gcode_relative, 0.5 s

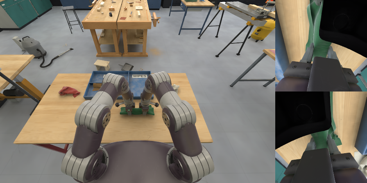R 451 -57 846, 1 0 -100, 100 1 1, 42. L 451 66 847, 0 0 -100, -100 0 0, 48. Base. Head 0 52. Camera 19 0 1675, 61 0 -79, 0 -100 0

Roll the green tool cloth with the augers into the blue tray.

T1 G91 G1 X0.2 Y0.0 Z2.6 A0.0 B0.0 C0.0 S33.1
T2 G91 G1 X0.1 Y0.1 Z2.4 A0.0 B0.3 C0.3 S39.4
